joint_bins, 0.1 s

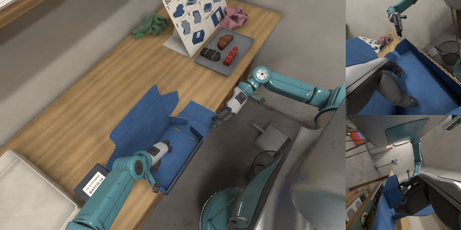R joints -11 41 7 119 112 -64 -101, 355 -201 927, 45 55 -70, -17 83 54, 37, tips 15 26 124, 21 102 125, 4 52 126. L joints 104 28 -125 100 116 -23 -35, 444 45 888, 0 -1 -100, -9 100 -1, 73, tips 15 -3 124, 21 -90 126, 4 -91 125. Torso joints 316. Base. Camera 229 172 1628, 35 -36 -87, -81 -58 -8

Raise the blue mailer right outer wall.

124 123 131 126 130 124 108 88 128 129 128 128 128 128 128 128 128 127 125 124 126 133 132 123 193 128 128 128 128 128 128 128 128 128 128 128 128 128
